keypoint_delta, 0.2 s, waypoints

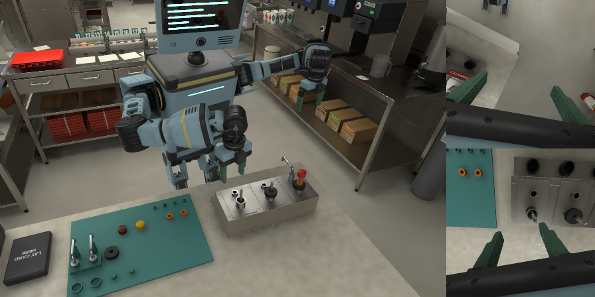R 42 646 714, 0 100 0, 81 0 58, 62. L 384 610 1130, 0 100 0, 84 0 54, 110. Base. Camera 906, 1 60 80, 100 -2 0

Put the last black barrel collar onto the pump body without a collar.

R447513483509500491493500510 L500500500500500500500500500 B500500500
